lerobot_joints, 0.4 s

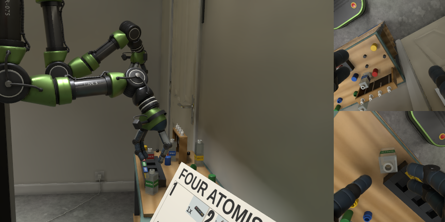R joints -18 -10 106 -34 -73 -120, 435 -167 953, 0 0 -100, -79 62 0, 43, tips 0 -31 145, 12 30 146, -12 30 147. L joints 11 -3 132 -27 -96 -147, 423 338 1142, 0 1 -100, 58 82 0, 99, tips 0 59 146, 12 -57 147, -12 -57 147. Torso joints 816. Base. Camera 330 -1088 1251, 16 97 -16, 99 -15 3
{"right_j1.pos": -17.9, "right_j2.pos": -10.4, "right_j3.pos": 105.8, "right_j4.pos": -33.6, "right_j5.pos": -73.5, "right_j6.pos": -120.5, "right_grip.pos": 34, "right_thumb_x.pos": 0.0, "right_thumb_y.pos": -31.0, "right_thumb_z.pos": 145.5, "right_index_x.pos": 11.5, "right_index_y.pos": 29.6, "right_index_z.pos": 146.3, "right_middle_x.pos": -11.5, "right_middle_y.pos": 29.6, "right_middle_z.pos": 146.5, "left_j1.pos": 11.0, "left_j2.pos": -3.4, "left_j3.pos": 131.9, "left_j4.pos": -26.9, "left_j5.pos": -96.4, "left_j6.pos": -147.1, "left_grip.pos": 79, "left_thumb_x.pos": 0.0, "left_thumb_y.pos": 59.1, "left_thumb_z.pos": 145.7, "left_index_x.pos": 11.5, "left_index_y.pos": -57.4, "left_index_z.pos": 146.6, "left_middle_x.pos": -11.5, "left_middle_y.pos": -57.4, "left_middle_z.pos": 146.6, "t1.pos": 815.8, "forward.pos": 0.0, "left.pos": 0.0, "turn_left.pos": 0.0}

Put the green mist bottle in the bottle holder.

{"right_j1.pos": -17.3, "right_j2.pos": -10.6, "right_j3.pos": 104.6, "right_j4.pos": -33.2, "right_j5.pos": -71.4, "right_j6.pos": -121.3, "right_grip.pos": 35, "right_thumb_x.pos": 0.0, "right_thumb_y.pos": -30.5, "right_thumb_z.pos": 145.4, "right_index_x.pos": 11.5, "right_index_y.pos": 29.7, "right_index_z.pos": 146.3, "right_middle_x.pos": -11.5, "right_middle_y.pos": 29.7, "right_middle_z.pos": 146.4, "left_j1.pos": 11.0, "left_j2.pos": -3.4, "left_j3.pos": 132.0, "left_j4.pos": -26.9, "left_j5.pos": -96.4, "left_j6.pos": -147.0, "left_grip.pos": 79, "left_thumb_x.pos": 0.0, "left_thumb_y.pos": 59.3, "left_thumb_z.pos": 145.7, "left_index_x.pos": 11.5, "left_index_y.pos": -57.8, "left_index_z.pos": 146.6, "left_middle_x.pos": -11.5, "left_middle_y.pos": -57.8, "left_middle_z.pos": 146.6, "t1.pos": 815.8, "forward.pos": -0.1, "left.pos": -0.1, "turn_left.pos": 0.0}
